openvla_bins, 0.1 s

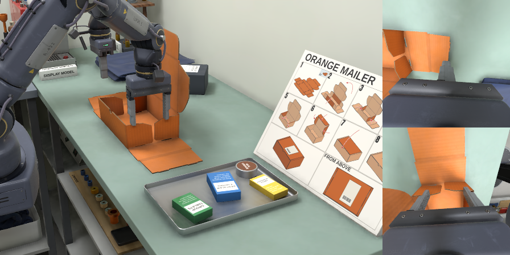R -113 -27 1376, -1 91 41, -89 18 -42, 85. L -288 -175 1683, 4 94 35, -43 -30 85, 0. Base. Camera 625, 0 -91 -41

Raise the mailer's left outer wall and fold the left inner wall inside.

128 128 128 128 128 128 199 128 143 140 128 128 128 0 128 128 128
